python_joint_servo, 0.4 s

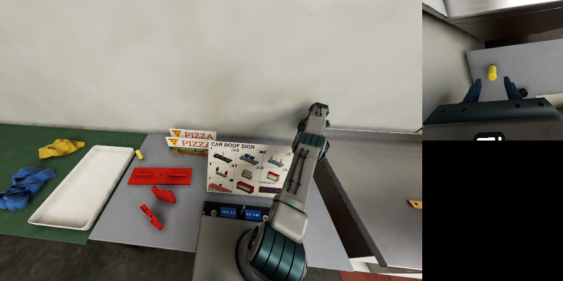R joints 26 76 -11 25 11 79 61, 703 -341 120, 0 1 -100, -100 2 0, 50. Torso joints 590. Base. Camera 3 159 782, 68 8 -73, 11 -99 0
arm.servo_j([0.450, 1.330, -0.185, 0.444, 0.187, 1.377, 1.063])
arm.gripper.move(0.050)
torso.move(0.590)
base.move(0.000, 0.000, 0.000)

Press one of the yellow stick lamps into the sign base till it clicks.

arm.servo_j([0.449, 1.341, -0.184, 0.434, 0.188, 1.374, 1.066])
